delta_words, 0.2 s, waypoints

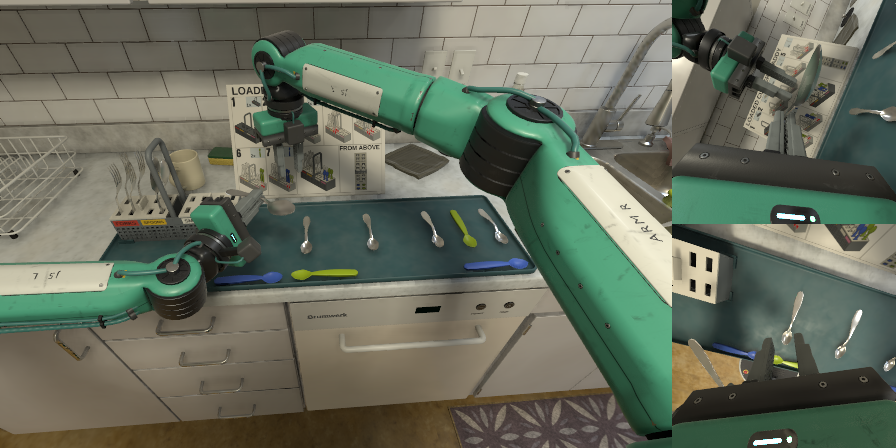R -95 341 564, -3 100 5, 86 0 50, 26. L -145 342 459, 34 -3 94, 24 97 -6, 2. Base. Head -3 41. Camera 1446, 0 66 75, 100 0 0

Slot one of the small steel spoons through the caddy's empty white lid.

R right 21 down 99 away 6 tipnear 2 cw 22 tipright 1 L left 93 up 9 away 2 tipnear 8 ccw 11 tipright 23 close 2 B500500500 E504499
